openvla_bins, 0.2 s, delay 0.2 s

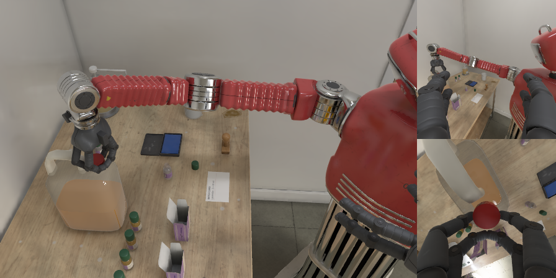R -285 64 940, -2 70 71, 56 -58 59, 39, tips 18 -27 146, 18 28 146, -18 5 139, -18 -4 139. L 284 95 582, -38 -60 71, 93 -28 26, 126, tips 18 74 147, 18 -74 147, -18 -74 147, -18 74 147. Camera 967, 0 -71 -70

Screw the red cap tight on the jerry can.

127 128 128 128 140 139 48 128 128 128 128 128 128 128 128 128 128 128 128 128 128 128 128 128 128 255 128 128 128 128 128 128 128 128 128 128 128 128
